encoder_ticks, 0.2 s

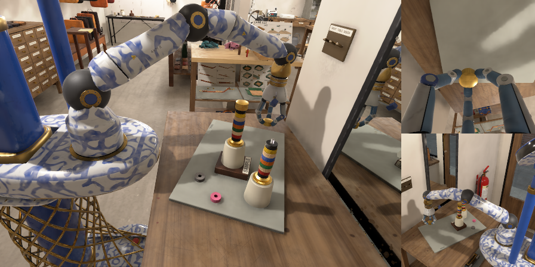R joints -29 56 -21 58 19 69 -121, 636 201 960, 0 1 -100, -65 76 1, 30, tips 0 -22 146, 20 12 146, -20 11 146. Torso joints 579. Base. Camera 323 -561 1382, 6 84 -54, 100 -3 6
1720,2689,1810,2707,2266,2828,670,30,0,-22,146,20,12,146,-20,11,146,579,0,0,2048

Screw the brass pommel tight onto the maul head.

1739,2601,1806,2785,2245,2843,631,15,0,-11,141,3,2,138,-3,1,137,579,0,0,2048
